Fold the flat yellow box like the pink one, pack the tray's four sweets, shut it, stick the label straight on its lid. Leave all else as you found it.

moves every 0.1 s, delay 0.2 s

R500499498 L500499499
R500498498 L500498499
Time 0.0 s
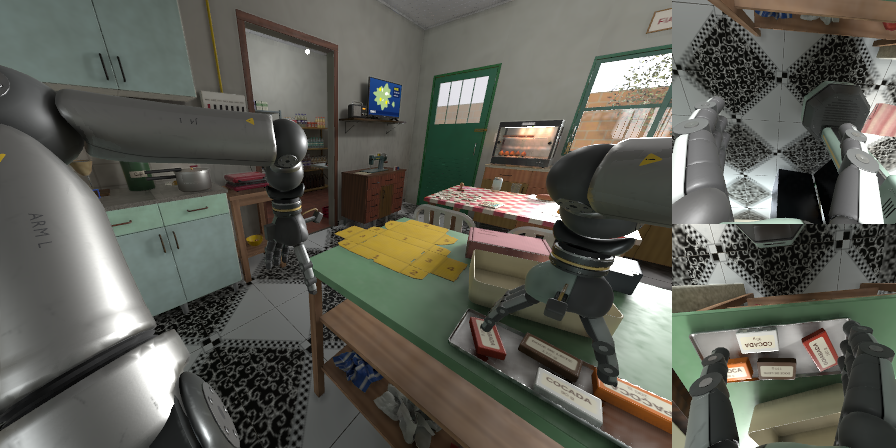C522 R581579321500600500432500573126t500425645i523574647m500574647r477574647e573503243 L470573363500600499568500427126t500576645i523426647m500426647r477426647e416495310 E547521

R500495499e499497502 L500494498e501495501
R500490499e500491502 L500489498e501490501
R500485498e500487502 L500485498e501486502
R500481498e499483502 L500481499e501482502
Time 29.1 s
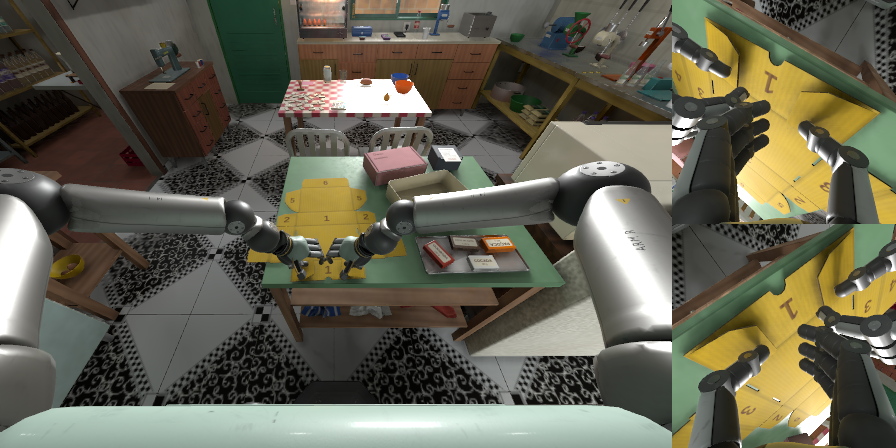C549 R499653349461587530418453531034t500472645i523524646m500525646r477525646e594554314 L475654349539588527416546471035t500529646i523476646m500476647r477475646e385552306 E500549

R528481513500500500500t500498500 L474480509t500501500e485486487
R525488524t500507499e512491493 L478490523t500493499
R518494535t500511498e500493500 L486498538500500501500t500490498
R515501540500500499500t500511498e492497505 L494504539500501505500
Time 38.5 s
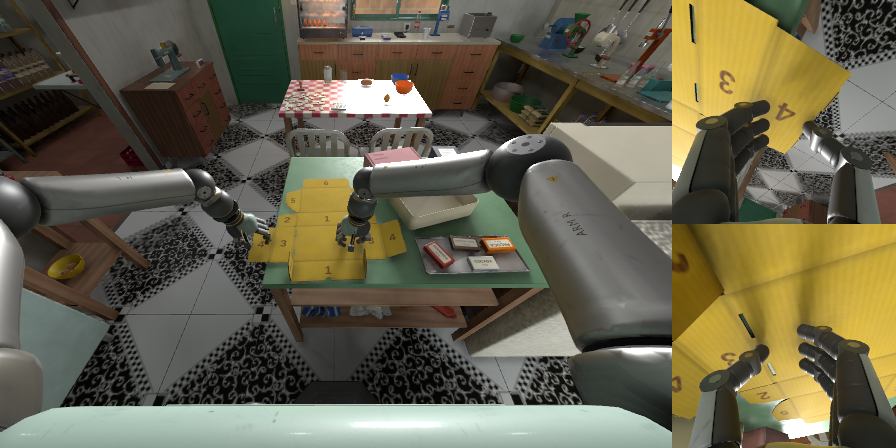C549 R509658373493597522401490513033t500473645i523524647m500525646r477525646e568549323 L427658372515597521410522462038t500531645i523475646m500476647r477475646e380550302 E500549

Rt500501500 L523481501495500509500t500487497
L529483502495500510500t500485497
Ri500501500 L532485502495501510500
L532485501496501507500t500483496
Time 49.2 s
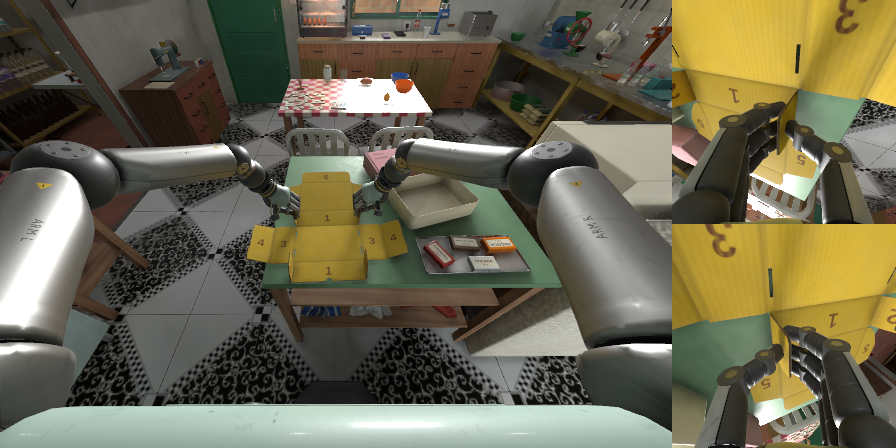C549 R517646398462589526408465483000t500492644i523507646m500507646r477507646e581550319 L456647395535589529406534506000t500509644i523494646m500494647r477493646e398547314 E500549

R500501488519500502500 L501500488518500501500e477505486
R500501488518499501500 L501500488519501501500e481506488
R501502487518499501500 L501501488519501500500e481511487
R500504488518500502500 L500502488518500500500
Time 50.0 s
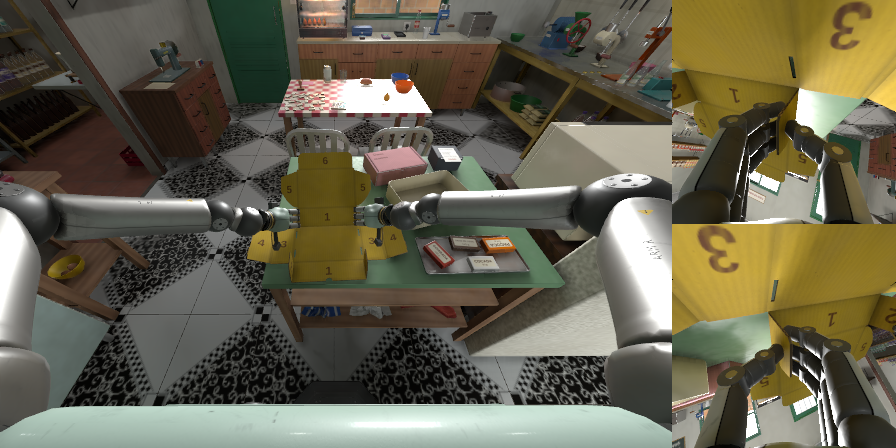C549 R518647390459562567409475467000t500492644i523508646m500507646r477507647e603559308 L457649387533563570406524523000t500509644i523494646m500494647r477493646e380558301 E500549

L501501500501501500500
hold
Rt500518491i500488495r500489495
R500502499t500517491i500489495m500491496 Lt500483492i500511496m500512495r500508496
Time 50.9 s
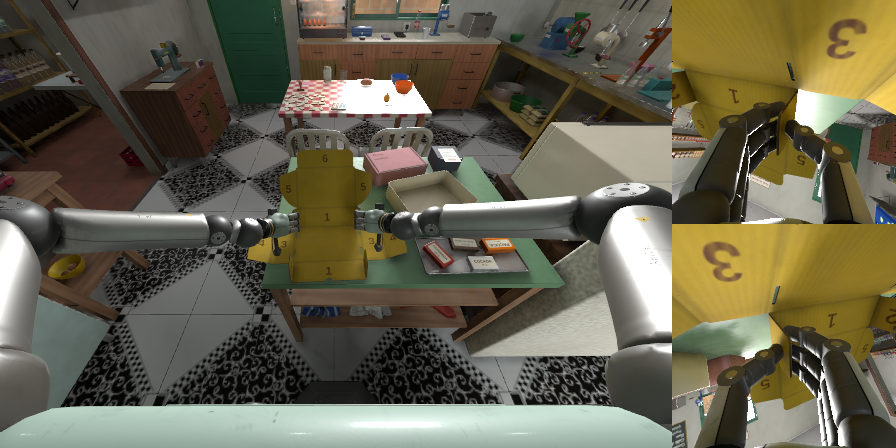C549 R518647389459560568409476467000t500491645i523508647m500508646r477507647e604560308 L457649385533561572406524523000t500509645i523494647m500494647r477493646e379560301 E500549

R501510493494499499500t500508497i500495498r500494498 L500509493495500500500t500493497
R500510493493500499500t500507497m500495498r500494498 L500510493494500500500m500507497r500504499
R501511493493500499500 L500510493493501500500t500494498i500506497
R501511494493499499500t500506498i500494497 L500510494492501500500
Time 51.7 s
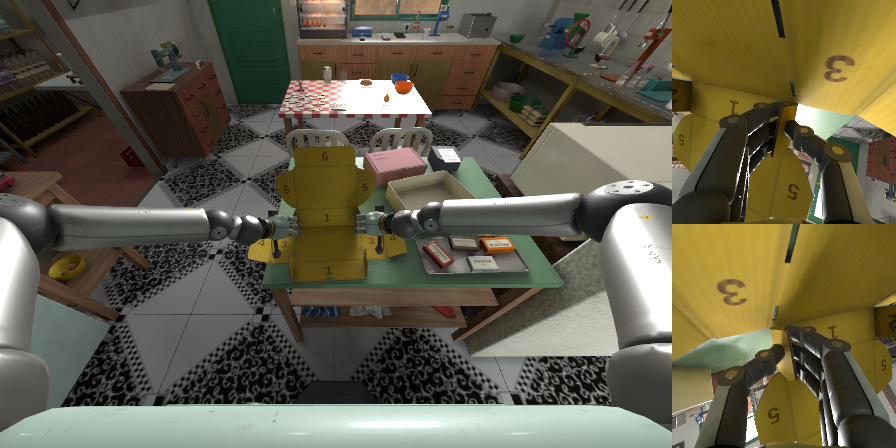C549 R518650385459569560409472470000t500493644i523509647m500509647r477508647e603559309 L458652382534569564406528520000t500508644i523493647m500493647r477492646e380558302 E500549

R501511498491500499500 L500511498491500500500
R501511498491500499500 L500512498491500500500
R501511499491500499500e489499507 L500511498491500500500
R501509500e492498505 L499509499e508497507
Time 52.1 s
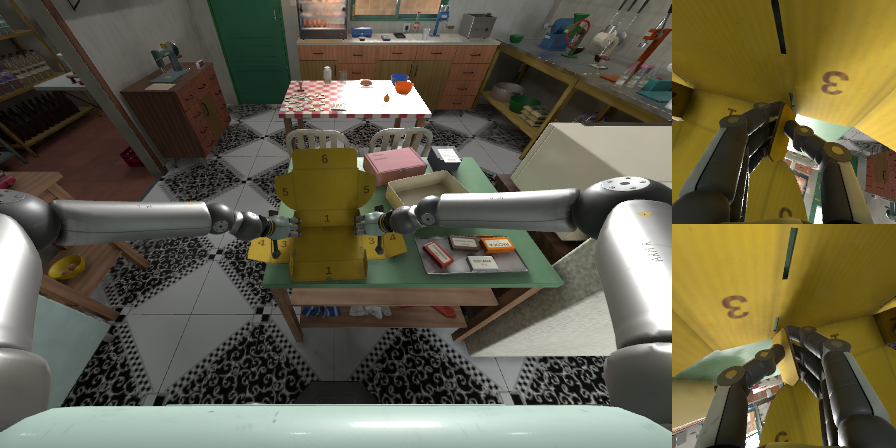C549 R518653384460575553409470473000t500493644i523509647m500509647r477508647e601558311 L458654381535575556406530517000t500508644i523493648m500493647r477492646e381558304 E500549

L499507500496500501500e506499505
R501505500498500500500 Li500509495m500509496e505500504
hold
hold
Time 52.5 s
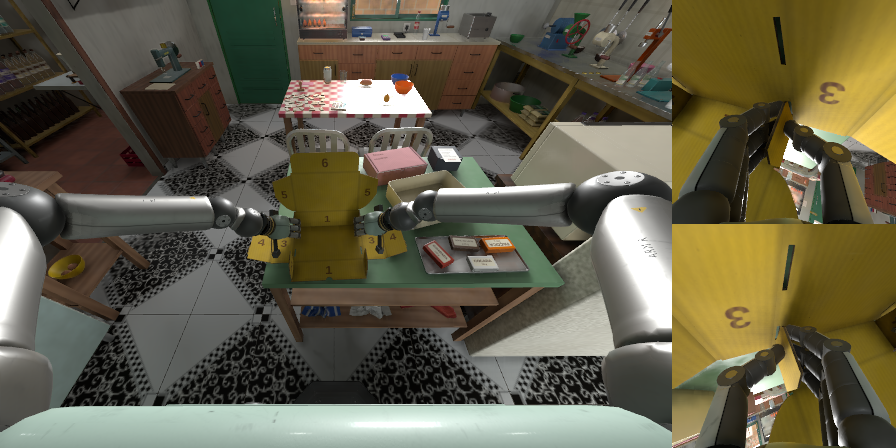C549 R518654383460578549408469474000t500493643i523509648m500509647r477508647e600557311 L458655380534578552406531515000t500508644i523492648m500492647r477492646e382556305 E500549

Rt500503500i500492496 Lt500498500i500507497m500507498r500504499
Lt500499500i500502499m500502499r500501499
Lt500501500i500499500m500499500r500499500
hold
Lt500502500
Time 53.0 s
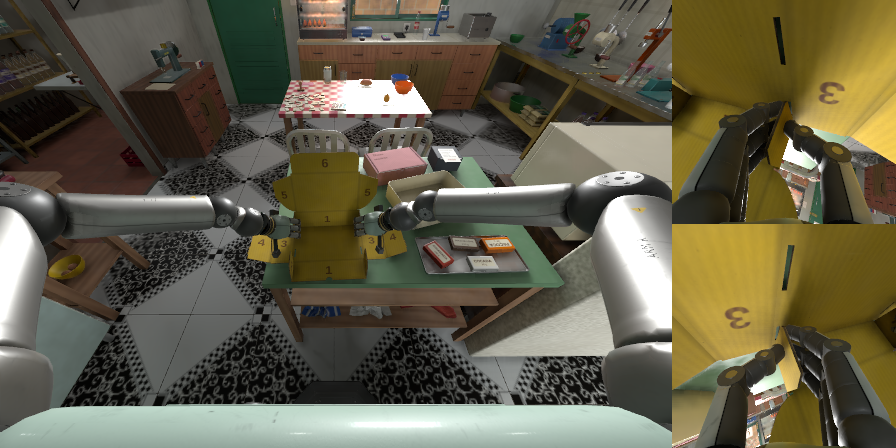C549 R518654383460578548409469474000t500493644i523509647m500509647r477508647e600557311 L457656380534579551406531515000t500508644i523492648m500491647r477491647e383556305 E500549

Li500500499m500500499r500499500
Lt500504501i500498500m500497500r500497500
Lt500509501i500492499m500492499r500493500
L500500499500500500500t500513501i500491499m500492500
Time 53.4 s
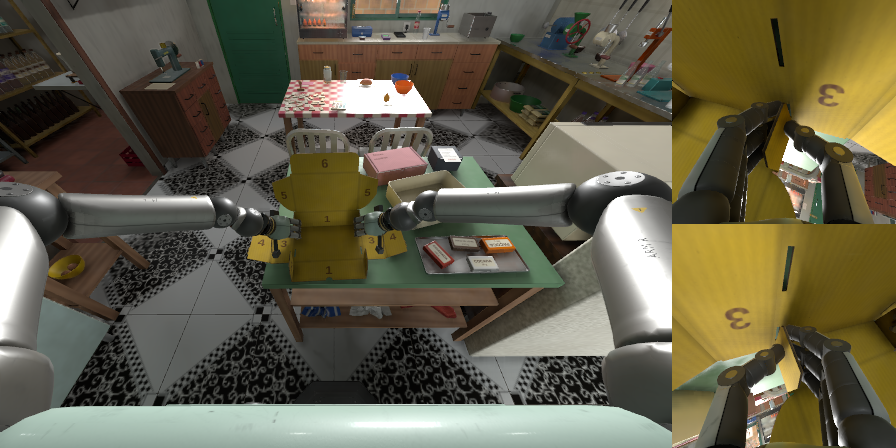C549 R518654383460578548409469475000t500493644i523509647m500509647r477508647e600557311 L457657380534579551406531515002t500509643i523490648m500490647r477490647e383556304 E500549

Lt500508501i500494499
L500500500t500503501m500498500
Ri500491495
L501498500t500501500i500498500m500498500r500498500
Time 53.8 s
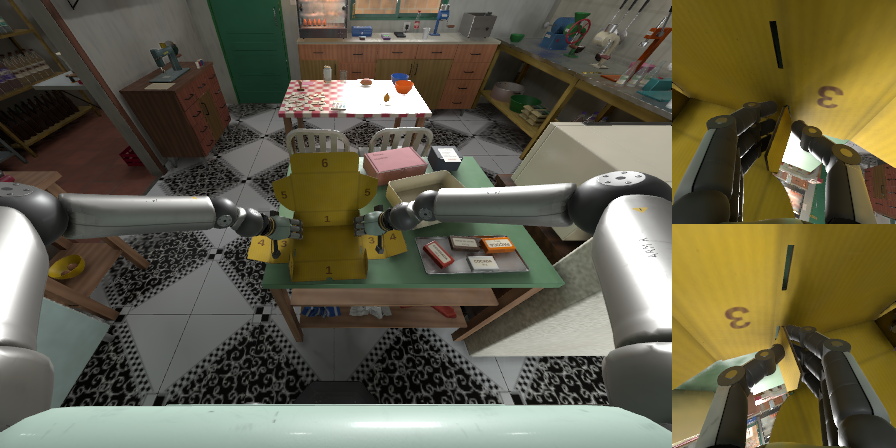C549 R518654383460578548409468475000t500493644i523509647m500509647r477508647e600557311 L457657379534579551406531515019t500519645i523483647m500483647r477483647e383557304 E500549

L500490498t500505500i500495500m500495500r500494500
L499482497
L499478497497499498500r500496500
L499479497494497495500
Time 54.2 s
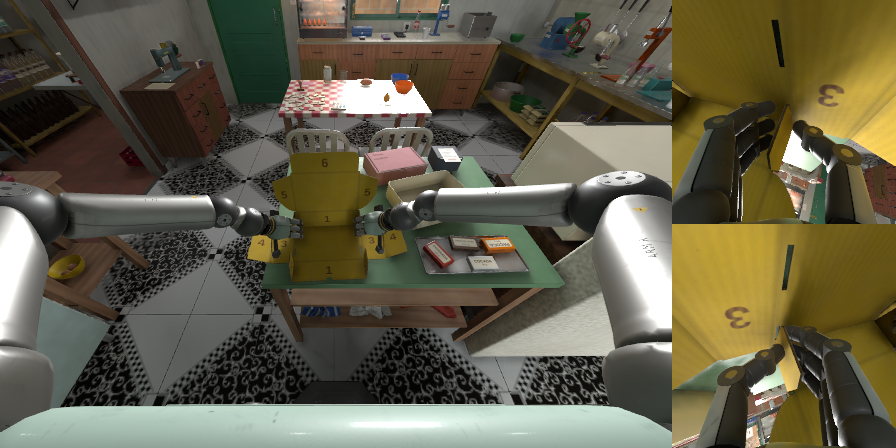C549 R518654383460578548409468475000t500493644i523509647m500509647r477508647e600557311 L457654379534579551406531515024t500521645i523480647m500480647r477480647e381555303 E500549

L500480498491494492500
L500480498488492491500
L499482498487492490500
Re496504502 L498485497487492489500e498494498
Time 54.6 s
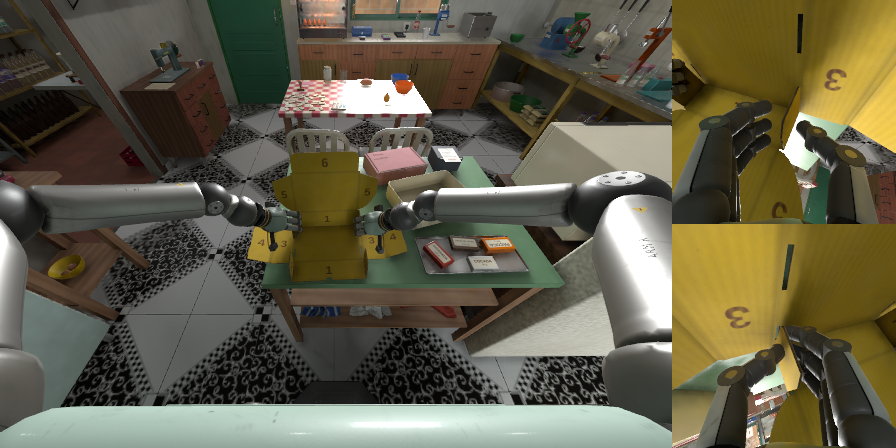C549 R518654383460578548409469475000t500493644i523509647m500509647r477508647e600557311 L457645378538581545409540505029t500524645i523478647m500478647r477478647e379551301 E500549

L498489496486492489500
L499491496486492489500
L499493495486492489500
L499494495487493490500
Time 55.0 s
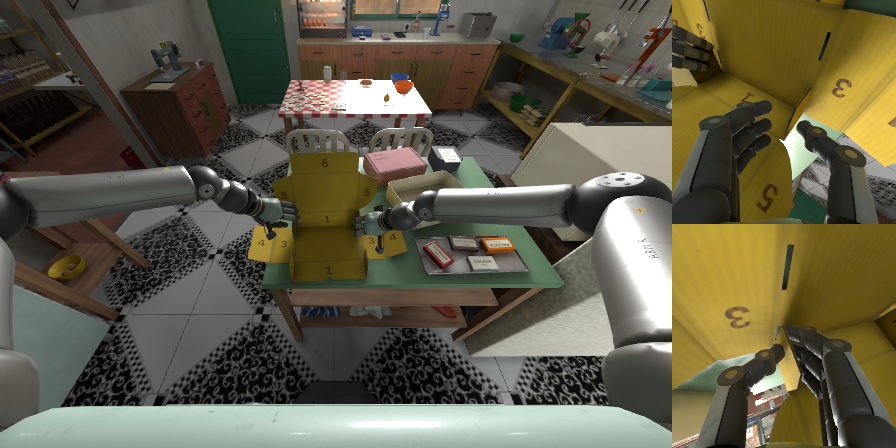C549 R518654383460578548409468475000t500493644i523509647m500509647r477508647e600557311 L457640377545582535415552487029t500524645i523478647m500478647r477477647e378549300 E500549

L499494495487492490500
L499493495487492489500
L499493495487492489500
L498495495487492490500
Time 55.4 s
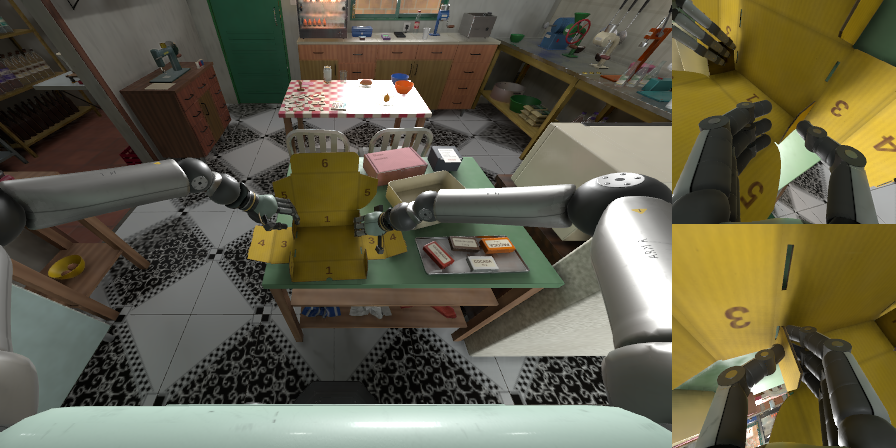C549 R518654383460578548409468475000t500493644i523509647m500509647r477508647e600557311 L456637375554580524427559466029t500524645i523478647m500478647r477477647e376551299 E500549

L498494495487492490500
L499495495487492489500
L501495496487492489500
L501496497487492489500t500498500i500502500m500502500r500502500
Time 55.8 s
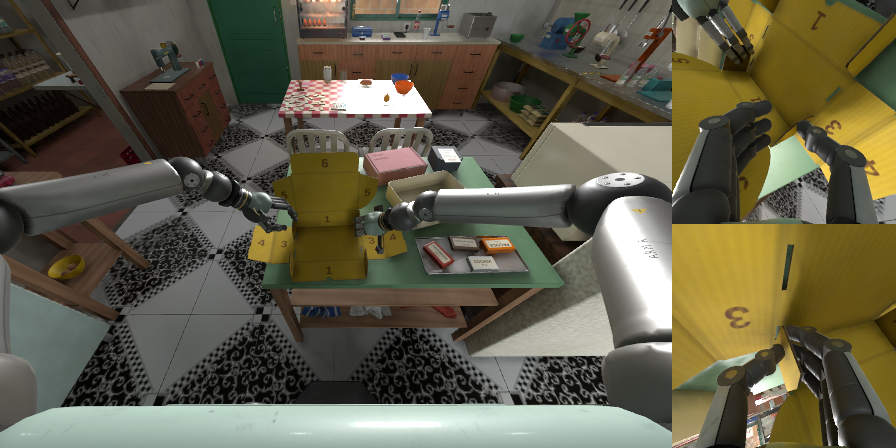C549 R518654383460578548409468475000t500493644i523509647m500509647r477508647e600557311 L456634372566574515445561443029t500524645i523478647m500478647r477477647e374555297 E500549

L501497498487492489500t500494500i500505500m500506500r500505500
L501499498487492490500r500505500
L503500499487492490500t500495500i500505500r500505500
L504500500487492489500t500496498i500502499m500502499r500502499
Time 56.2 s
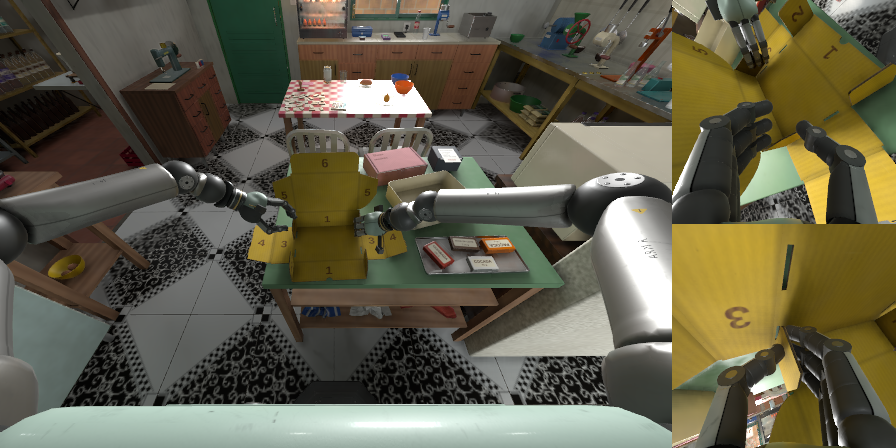C549 R518654383460578548409468475000t500493644i523509647m500509647r477508647e600557311 L456633371575565510462555425023t500521645i523480647m500481647r477480647e374559295 E500549

L505501501487492489500t500499500i500501500m500501500r500502500
L505503501487492489500i500501500
L506503501487492489500
L506503501487492489500
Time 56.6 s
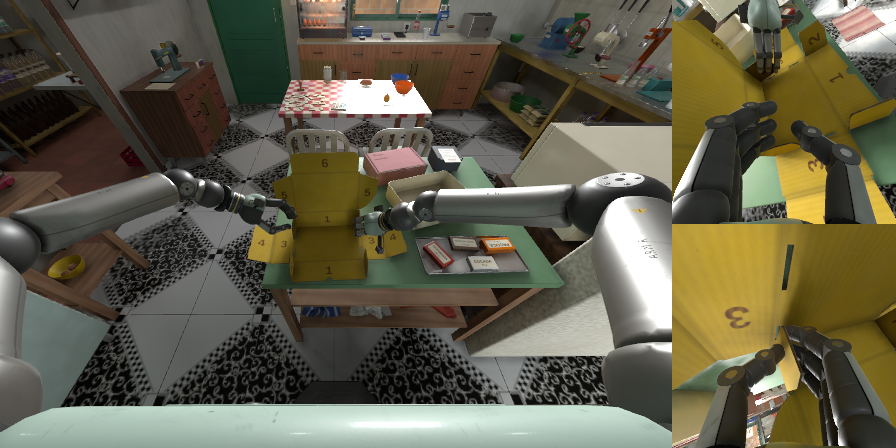C549 R518654383460578548409468475000t500493644i523509647m500509647r477508647e600557311 L458633371584554508480543412016t500517644i523483646m500484647r477484646e374566295 E500549

L505503501487492489500e502514499
L505503501487492489500e502515498
L505503501487492489500
L506502501487492489500
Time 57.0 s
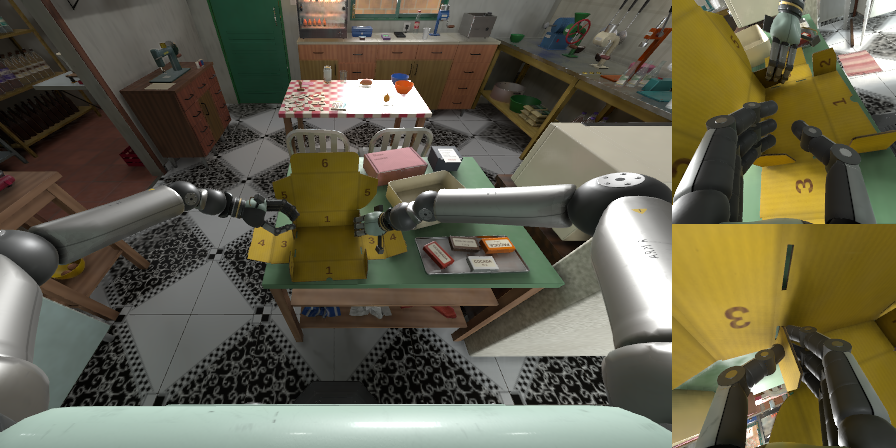C549 R518654383460578548409468475000t500493644i523509647m500509647r477508647e600557311 L460634372590543509495529404017t500518645i523484646m500484647r477484647e375570294 E500549

L506503501487491490500
L506503501487491490500
L506503500487492489500
Rt500503499i500492496r500493497 L505502501488493490500
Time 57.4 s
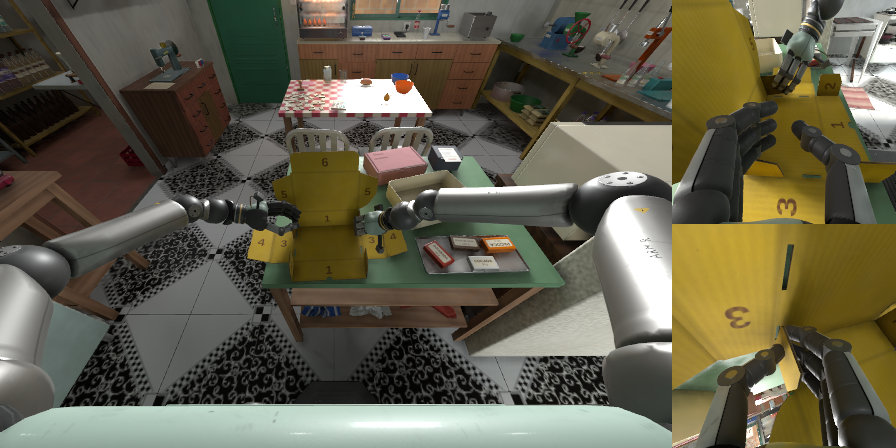C549 R518654383460578548409469475000t500493644i523509647m500509647r477508647e600557310 L463634373595529514512506401017t500518645i523484646m500484647r477484647e375580291 E500549

L503502500492495494500
L501500500
hold
hold
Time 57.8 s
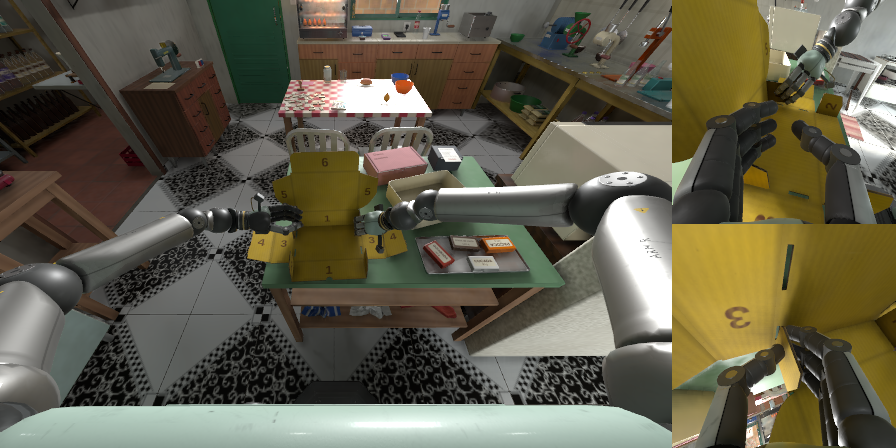C549 R518654383460578548409469475000t500493644i523509647m500509647r477508647e600557310 L465635373596521518521489403017t500518645i523484646m500484647r477484647e376585288 E500549

hold
hold
hold
L501500500
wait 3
Rt500508498i500489495m500490496r500490496 L502504499500500499500
Rt500514494i500485493m500486494r500486494 L503508498500500498500
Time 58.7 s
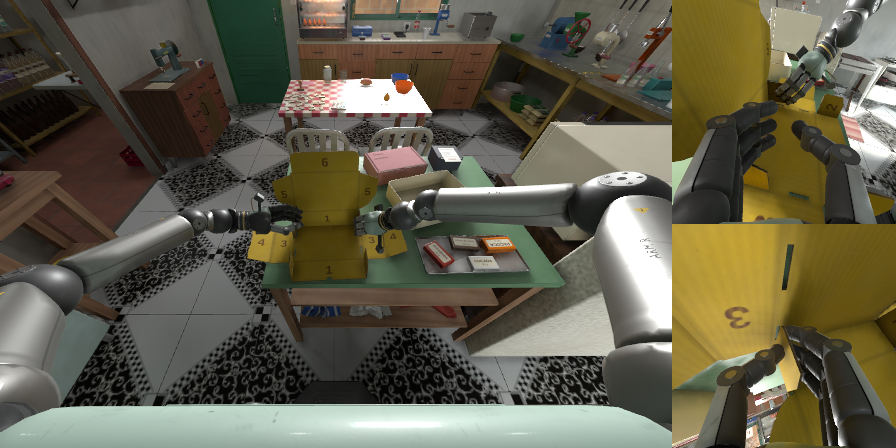C549 R518654383460578548409469475000t500493644i523509647m500509647r477508647e600557311 L465635373596521518521490403017t500518645i523484646m500484647r477484647e376585288 E500549

Rt500515493i500484492m500486493r500485493 L504510496
L503509495
L501507494
Rt500511495i500488494m500490495r500489495 L500507493
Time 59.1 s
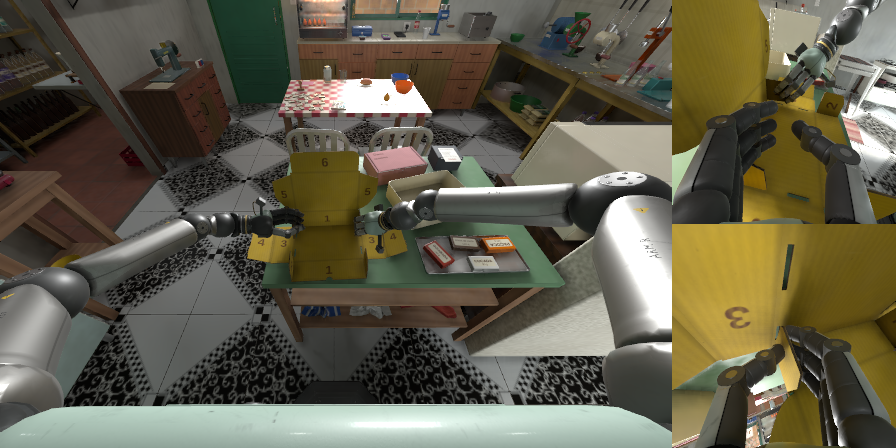C549 R518654383460578548409469475000t500493643i523508647m500508646r477508646e600557311 L466639372597519518520490403017t500518645i523484646m500484647r477484647e377588288 E500549

Rt500504499i500496499m500496499r500496499 L500506495
Rt500499500i500501500m500501500r500501500
Lr500498500
Rt500499500i500500499 Lr500496500
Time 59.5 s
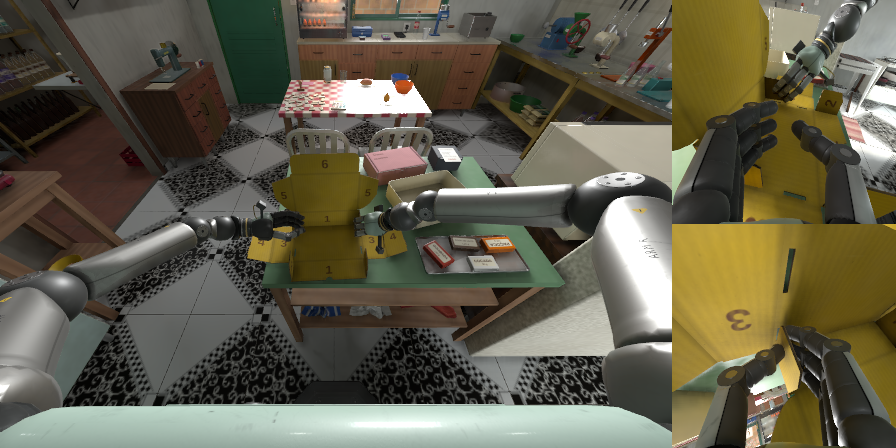C549 R518654383460578548408469475000t500493644i523509648m500509647r477509647e600557311 L466640371596519519521491403017t500518645i523484646m500484647r477487646e377588287 E500549

Rt500499500i500500499m500500499r500500499 L500503499
Rt500496500i500502499m500502500r500503500 Lr500495501
Rt500491501i500507499m500507500r500507500 Lr500494502
Rt500488501i500508499m500508500r500508500
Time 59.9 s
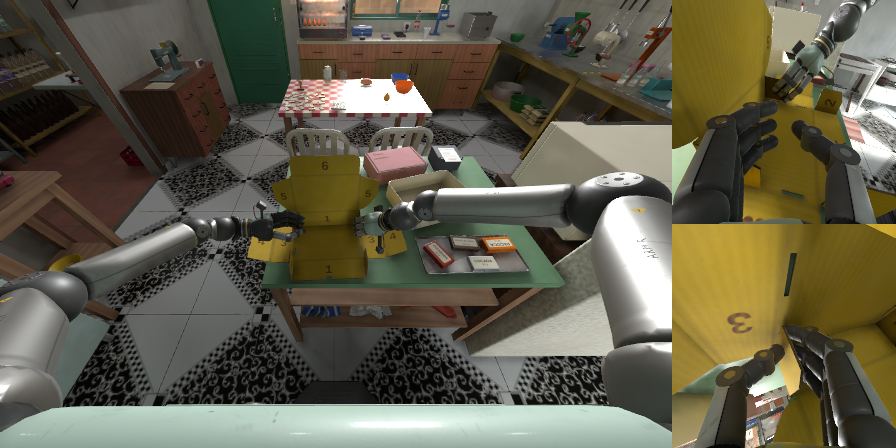C549 R518655383460578547408469475002t500491644i523511647m500511646r477510646e600557311 L466640371596519519521490403017t500518645i523484646m500484647r477487645e377588287 E500549

Rt500492501i500505500m500505500r500505500 Lr500494502
hold
Lr500494501
R500496499t500498500i500502500m500502500r500502500
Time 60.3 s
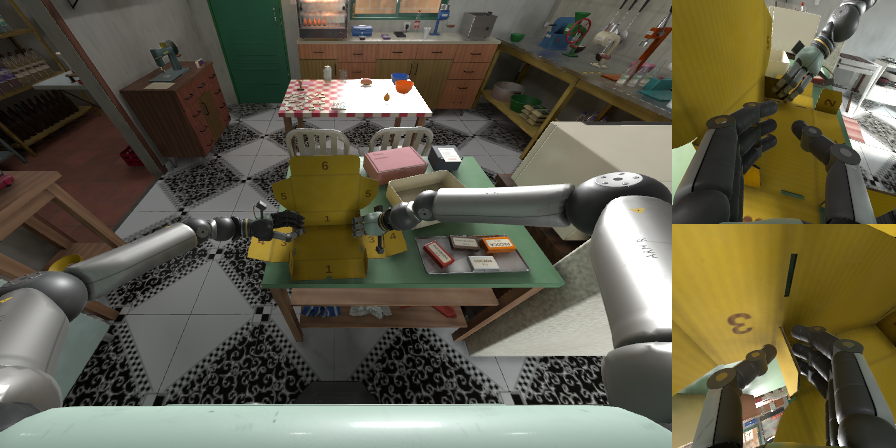C549 R518655383460579547408469475018t500481645i523517646m500517647r477517647e600557311 L466640371596519519521490403017t500518645i523484646m500484647r477485647e377588287 E500549

R500482493500502497500t500494500i500505500m500506500r500506500e501484501
R501468486501504494500t500491500i500509500m500509500r500509500
R500470477502504494500
R500482470502503494500
R501492465503503495500
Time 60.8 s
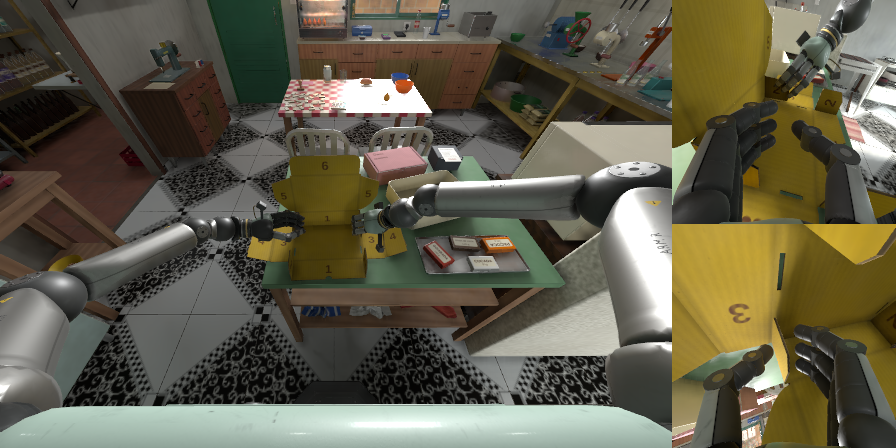C549 R518646379466580550406474478030t500476645i523523646m500523647r477523647e601550310 L466640371596519519521490403017t500518645i523484646m500484647r477483647e377588287 E500549

R502499462504503496500e503496499 Lr500497501
R502502459504503495500
R501502460504503496500t500501500i500498500m500498500r500498500
R500505465503503497500t500505500i500495500m500495500r500495500 Lr500498500
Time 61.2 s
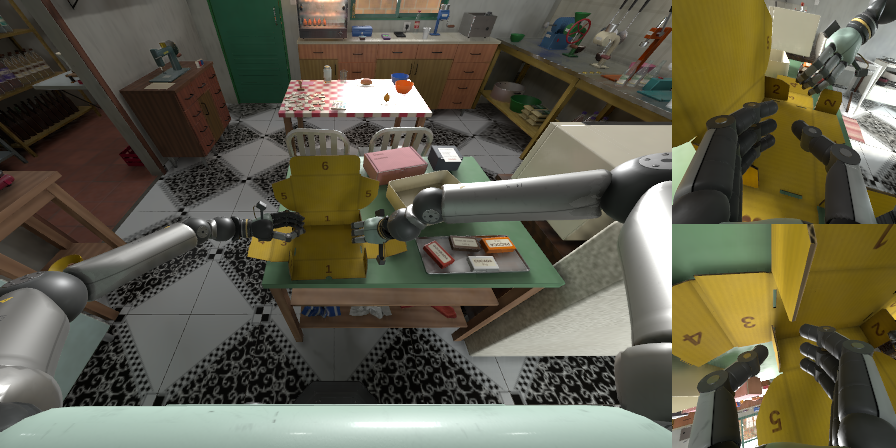C549 R519643366473580554404481481036t500472645i523526647m500526647r477526647e603548309 L466640371596519519521490403017t500518645i523484646m500484647r477483647e377588287 E500549

R500508473502502498500r500495500
R500510480502500499500i500495500m500495500r500495500
R501511483t500504500i500495500m500495500r500495500e500507501 Lr500498501
R501507490501500500500t500504500i500495500m500495500r500495500e499504501
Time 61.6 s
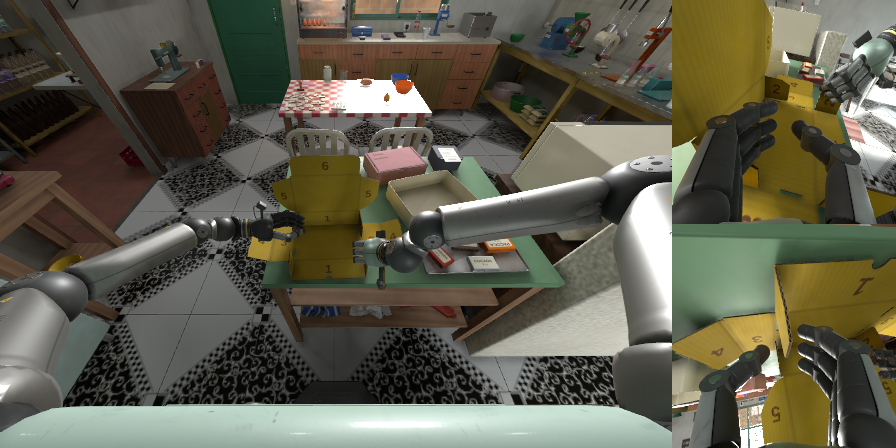C549 R519646350479578559402486484029t500476645i523522647m500522647r477522647e603551309 L466640371596519519521490403017t500518645i523484646m500484647r477484647e377588287 E500549

R500502497t500504500i500495500m500495500r500495500
Rt500504500i500495500m500495500r500495500
Rt500504500i500495500m500495500r500495500
Rt500504500i500495500m500495500r500495500 Lr500498500
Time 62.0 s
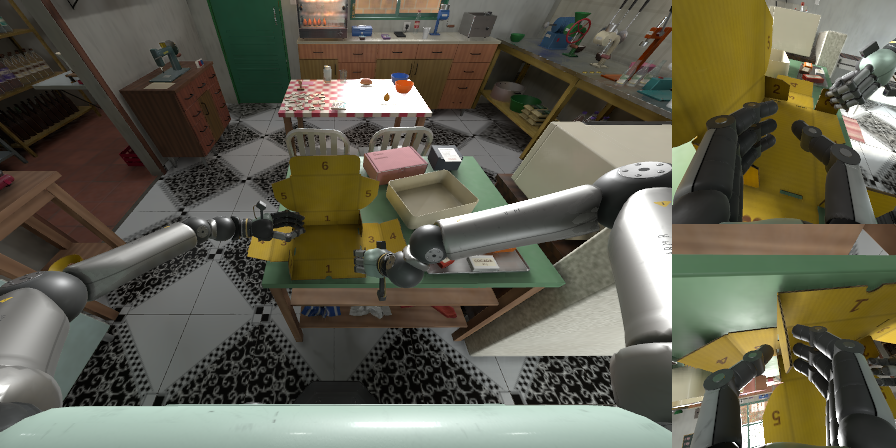C549 R519648347479577560402486483020t500479645i523518647m500517647r477517647e602552309 L466640371596519519521490403017t500518645i523484646m500484647r477484647e377588287 E500549

Rt500504500i500495500m500495500r500495500
Rt500504500i500495500m500495500r500495500
Rt500504500i500495500m500495500r500495500
Rt500504500i500495500m500495500r500494500
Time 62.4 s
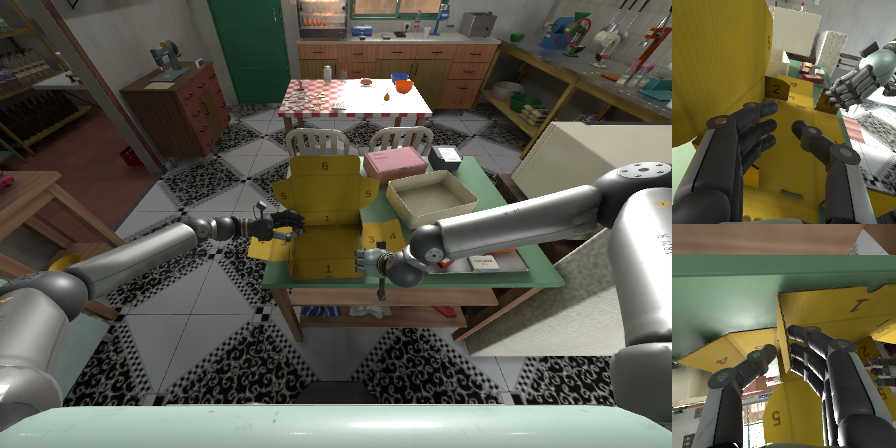C549 R520649347479577560402486483009t500484645i523511647m500511647r477511647e603552309 L466640371596519519521490403017t500518645i523484646m500484647r477484647e377588287 E500549

Rt500504500i500495500m500495500
Rt500504500
Rt500503499i500498499m500498499r500498499
R500500500t500511495i500494497m500495497r500495497
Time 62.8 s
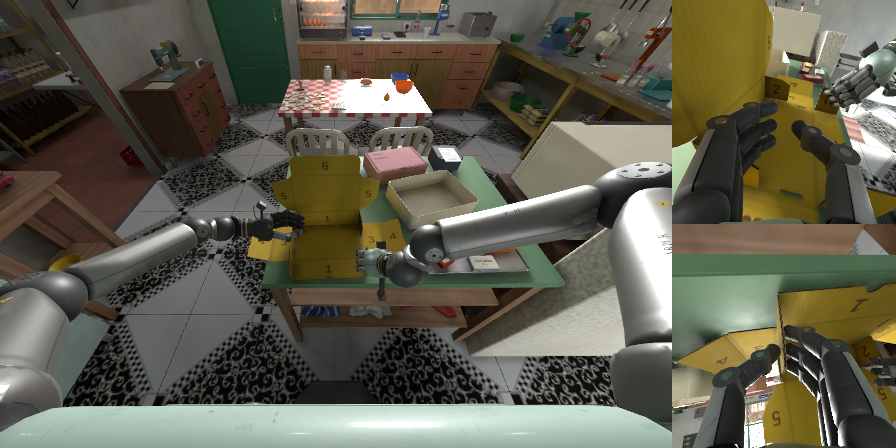C549 R520648347479577560402486483001t500488645i523507647m500506647r477505647e603552309 L466640371596519519521490403017t500518645i523484646m500484647r477484647e377588287 E500549

R500501501t500518491i500490495m500491495r500491495
Rt500519489i500489494m500490495r500490495
Rt500519490i500489495m500490495
Ri500489495
